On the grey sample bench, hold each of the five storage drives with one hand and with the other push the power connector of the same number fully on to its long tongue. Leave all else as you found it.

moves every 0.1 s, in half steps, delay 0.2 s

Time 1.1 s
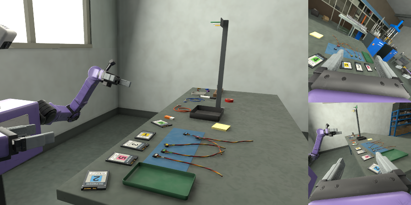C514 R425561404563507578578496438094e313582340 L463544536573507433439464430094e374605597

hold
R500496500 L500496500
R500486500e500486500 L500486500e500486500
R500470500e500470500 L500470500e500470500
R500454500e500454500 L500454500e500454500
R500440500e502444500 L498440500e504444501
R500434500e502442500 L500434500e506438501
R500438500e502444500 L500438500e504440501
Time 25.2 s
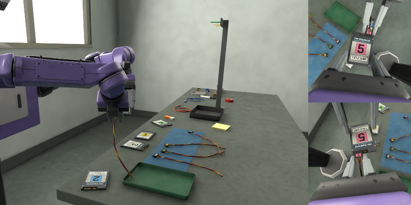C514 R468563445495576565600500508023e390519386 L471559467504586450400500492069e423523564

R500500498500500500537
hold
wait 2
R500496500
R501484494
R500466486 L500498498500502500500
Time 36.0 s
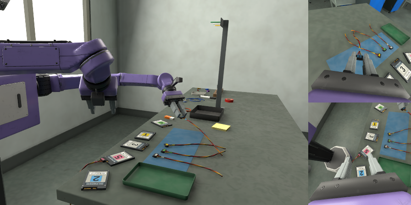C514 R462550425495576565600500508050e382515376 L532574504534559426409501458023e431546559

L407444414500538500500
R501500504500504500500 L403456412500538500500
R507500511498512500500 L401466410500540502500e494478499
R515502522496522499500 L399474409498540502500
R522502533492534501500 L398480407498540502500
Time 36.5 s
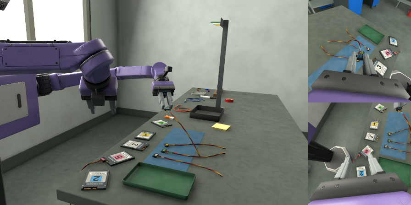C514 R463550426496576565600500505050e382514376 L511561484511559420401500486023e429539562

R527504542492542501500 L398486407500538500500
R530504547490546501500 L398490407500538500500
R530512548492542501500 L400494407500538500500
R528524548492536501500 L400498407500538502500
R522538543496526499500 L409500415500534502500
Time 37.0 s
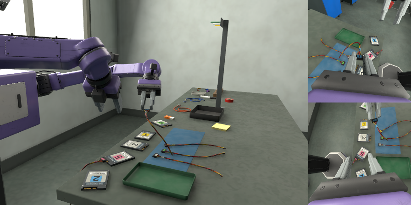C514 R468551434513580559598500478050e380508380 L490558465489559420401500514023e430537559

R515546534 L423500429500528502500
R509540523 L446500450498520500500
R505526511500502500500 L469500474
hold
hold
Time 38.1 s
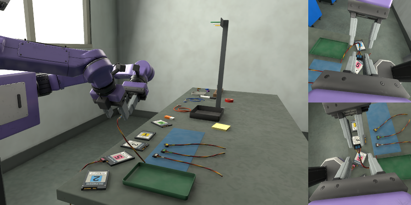C514 R472560442519581556595500467050e382508384 L475558451473558423406500533023e432537554

R511520534502496498500
R509514525
hold
R501502506
hold
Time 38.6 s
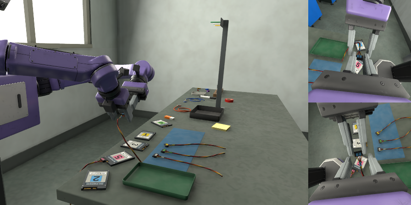C514 R474563448519580557595499470050e385511387 L475558451473558423406500533023e432537554

hold
R500500500500500500460
R500500500500500500460
R498500500500500500464
hold
hold
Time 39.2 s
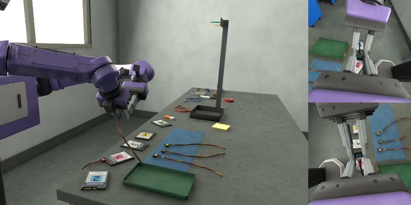C514 R474563449519580557595499470023e386511387 L475558451473558423406500533023e432537554

hold
L500498500500500500540
R500500500 L500498500500500500540
L500498498500500500540
L500500498500500500531
hold
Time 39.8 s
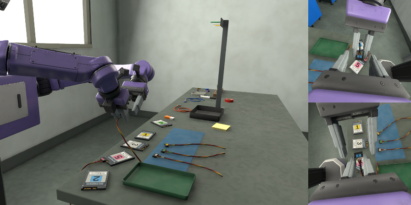C514 R474563449519580557595499470023e386511387 L475558451473558423406500533084e432537554

hold
R495500489 L501496506
R488498470 L504488515
R478498440 L501490510504496499500
R468498409500502502500 L491500491508490497500
R461500388e452494427 L477522461517484496500
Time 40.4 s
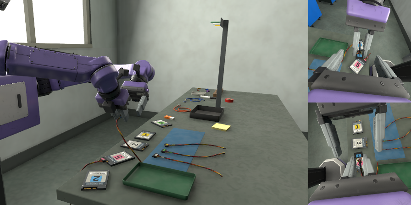C514 R473563447519580557595499470023e385510386 L475558452473558423406500533094e432536554

R458498377498502502500e446498424 L465544435521478495500
R456500377498502502500 L459564420525476493500
R458500377 L457574415527474494500
R456500377500502502500 L457580419527474494500
R456500377 L458582422527472496500
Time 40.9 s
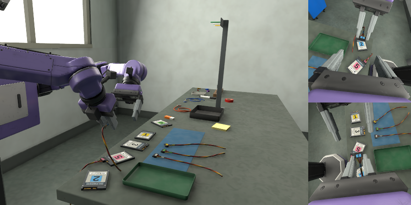C514 R465563423520580556595499468023e372509369 L470564442485569429402500521094e433533550

R459500387500502502500e447512446 L458586422527472496500
R466498407e457514458 L460588422529472498500
R477500434498502502500 L463582430526474500500
R489502464 L471570444522478499500
L481548463514484500500
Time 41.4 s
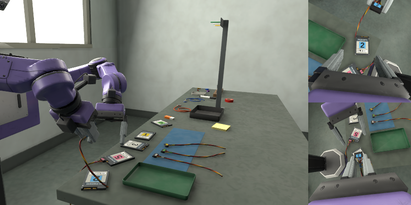C514 R457563400520580556594500467023e362511359 L461582425499582443400500501094e435527534

L491526481
hold
hold
R500498500
hold
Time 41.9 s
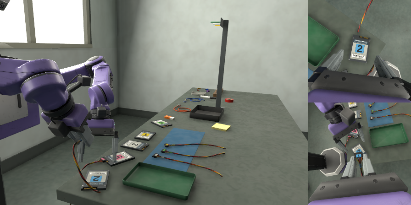C514 R456563397520581555594500466023e361511358 L458590419504586450400500492094e434527526

L500506498500500500492
L501518496
L501534492
L501544492
L501544492
L503534496
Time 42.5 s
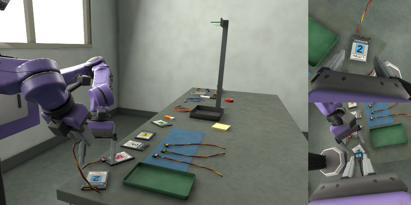C514 R456563397520581555594500466023e361511358 L458594418504587450400500492086e435529524

L500522498
L500512500
hold
hold
hold
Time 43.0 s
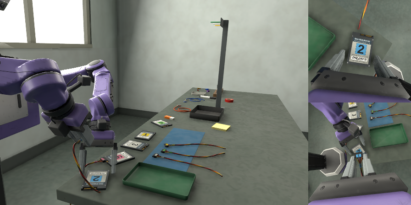C514 R456563397520581555594500466023e361511358 L458600417504586450400500492086e436531523

L500500500500502498460
L500500500500502498460
L500500500500500500460
L500500500500500500490
L500498500500500500490
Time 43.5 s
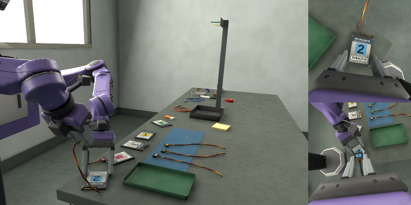C514 R456563397520581555594500466023e361511358 L458600417504586450400500493069e436531523

L500486502500500500490
L503470506500502500500
L511448522500506500500
L523430539500512500500
L532418559500518500500
R501500504 L539416570500520500500
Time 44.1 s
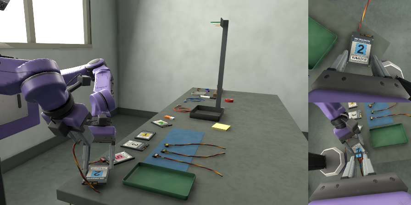C514 R456563397520581556594500466023e361511358 L460593420503586450400500496069e435529527

R505500519 L540416574500522500500
R513500540 L542420578500522502500
R523500570 L545420581500522502500
R534500593 L547426585502522502500
R538500608e548490547 L549430587500522500500
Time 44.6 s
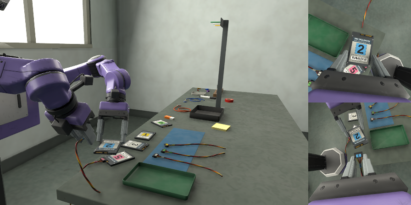C514 R457563400520581555594500466023e363511360 L467577433496586450400501509069e434526536

R541500613 L548434589500522500500
R541498613 L552442592500522500500
R539498612 L550450592500522500500
R538498608 L547464583500520500500
R535500600 L537476568500516500500
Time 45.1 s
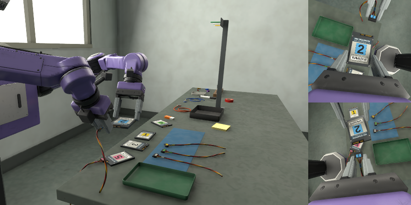C514 R466563425519581555594500467023e375508373 L479562454487586451404500527069e432523544

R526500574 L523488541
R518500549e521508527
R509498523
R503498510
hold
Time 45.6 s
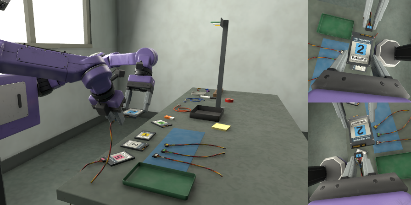C514 R471563440520581555594500466023e382509382 L484559463484586452406500533069e431523545

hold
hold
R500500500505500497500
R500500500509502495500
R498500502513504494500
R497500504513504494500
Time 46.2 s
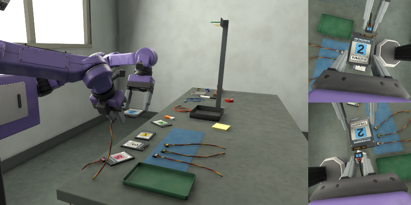C514 R471563441521580556594500466023e381509381 L484559463484586452406500533069e431523545

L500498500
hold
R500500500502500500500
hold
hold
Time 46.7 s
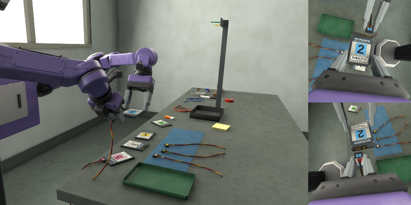C514 R471563441524575561593499464023e380510378 L484559463484586452406500533069e431523545

R500498502
R501498504
R503498506
R503500508
R503500508502500500500
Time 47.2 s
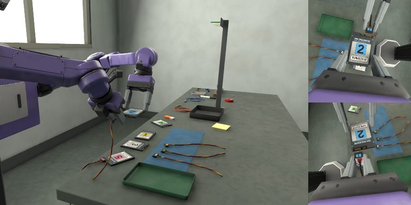C514 R471563442524575561593499464023e380510379 L484559463484586452406500533069e431523545

R503500508
R503498508
R503498510
R504498515
R506500517
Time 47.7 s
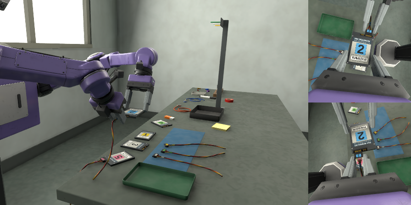C514 R472563443524575562593500464023e381510380 L484559463484587453406500533069e431523545

R505500519
R507500521
R507498523
R505498523
hold
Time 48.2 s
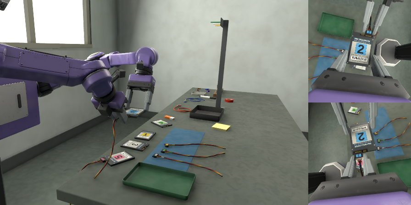C514 R473563445524575561593500464023e382510382 L484559464484587453406501533069e431523545

hold
R502498514
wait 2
R499498506
R495498495
R493500489
R493500489
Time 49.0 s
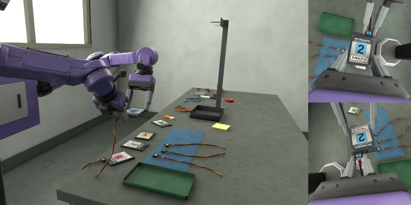C514 R473563446524576561593500464023e383510382 L485559464484587454406501533069e431523545

R497500492500500500500
hold
hold
hold
R498500498500500500537
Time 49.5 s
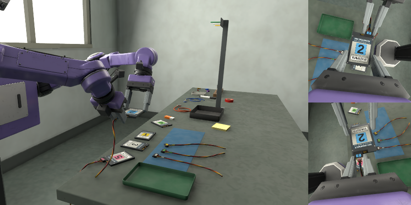C514 R472563444524575562593500464023e382510380 L484559463484586452406500533069e431523545

hold
hold
hold
R499488496
R495468489
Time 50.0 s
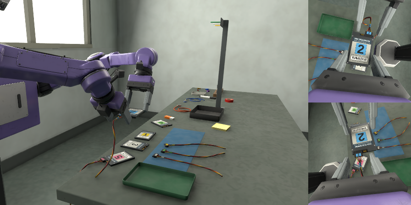C514 R472563444524575562593500464060e381510380 L484559463484586453406500533069e431523545

R490452470 L497500492500496500500
R480446443 L493500479500488500500
R469454415e455490447 L488500458500478500500
R462466392e446498434 L482498439500468500500
R458476381 L480500427500462500500
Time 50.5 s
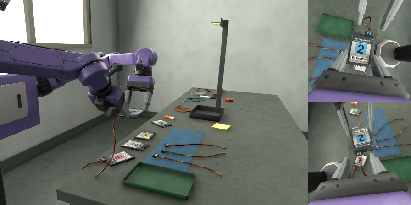C514 R471557440524575562593500464060e379508379 L483559462485586452405500531069e431523545

R457484375 L478500422500458500500
R457486375 L478502422498456500500
R457488375 L476502422498456500500e496478469
R459488385 L477504420498456500500
R465490402 L477506420500456500500
